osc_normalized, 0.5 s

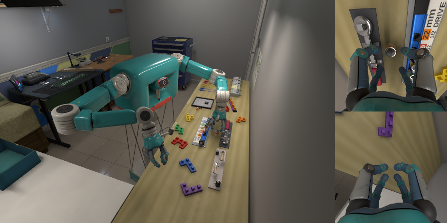R 424 -404 168, 45 -13 -88, 20 -95 24, 22, tips 0 -18 123, 17 0 123, 0 17 123, -18 0 123. L 475 108 71, 0 0 -100, -54 -84 0, 56, tips 0 35 123, 35 0 123, 0 -35 123, -36 0 123. Base. Camera 776 -812 745, -51 68 -52, 80 59 -2

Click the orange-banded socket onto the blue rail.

[0.000, 0.000, 0.000, 0.000, 0.000, 0.000, 0.65, 0.000, 0.000, 0.000, 0.000, 0.000, 0.000, 0.000, 0.000, 0.000, 0.000, 0.000, 0.000, 0.010, -0.009, -0.035, 0.000, 0.000, 0.000, 0.21, 0.000, -0.030, 0.001, -0.026, 0.000, 0.000, 0.000, 0.026, 0.002, 0.028, 0.000, 0.001, 0.000, 0.000, 0.000]
